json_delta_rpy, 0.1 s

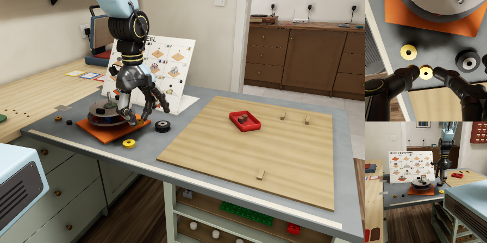R 601 -66 90, 0 0 -100, 93 -37 0, 21, tips 0 -23 176, 30 100 173, 0 21 178, -30 101 173. Camera -69 -413 474, 84 25 -48, 28 -96 -2

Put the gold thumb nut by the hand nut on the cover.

{"arm": {"position": {"x": 17.0, "y": 18.3, "z": 9.1}, "rotation": {"roll": 0.2, "pitch": -0.1, "yaw": 3.6}, "grip": 0.04, "index": {"index_x": 0.0, "index_y": 1.4, "index_z": -1.5}, "ring": {"ring_x": 0.0, "ring_y": 1.9, "ring_z": 0.1}}}
